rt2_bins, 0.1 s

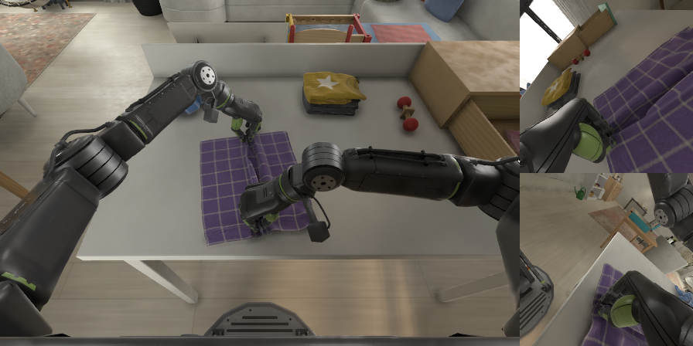R 322 2 865, 2 1 -100, -4 100 1, 0, tips 16 39 125, 22 52 126, 4 47 125, -13 47 122, -27 49 109. L 594 32 864, 1 0 -100, -16 99 0, 0, tips 17 -32 123, 21 -46 124, 4 -45 124, -12 -47 122, -27 -49 110. Base. Head 0 54. Camera 95 0 1377, 59 0 -81, 0 -100 0

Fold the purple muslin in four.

0 128 128 128 128 128 128 255 128 128 128 128 128 128 128 128 128 128 128 128 128 128 128 129 128 129 128 128 128 255 128 128 128 128 128 128 128 128 128 128 128 128 128 128 128 128 128 128 128 128
